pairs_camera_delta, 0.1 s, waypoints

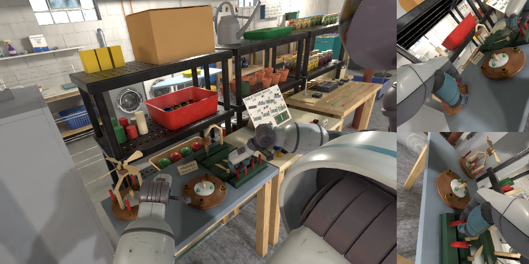R 201 194 1103, 8 67 74, -99 12 0, 0, tips 21 42 153, 24 71 155, 9 54 88. L -135 269 869, -8 73 68, 9 68 -72, 16, tips 21 -33 153, 23 -84 155, 9 -54 93. Base. Camera 1546, -11 -88 -46

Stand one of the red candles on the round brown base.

R: position x=-23 y=-32 z=-20 rotation rx=-0.1 ry=+0.0 rz=+0.0 grip=-1 thumb thumb_x=+2 thumb_y=+11 thumb_z=-3 index index_x=+1 index_y=-10 index_z=-4 middle middle_x=+0 middle_y=+0 middle_z=-6 | L: position x=+0 y=-1 z=+0 grip=-1 thumb thumb_x=+0 thumb_y=+0 thumb_z=+0 index index_x=+0 index_y=+0 index_z=+0 middle middle_x=+0 middle_y=+0 middle_z=+0 | base forward=+0 left=+0 turn_left=+0.0
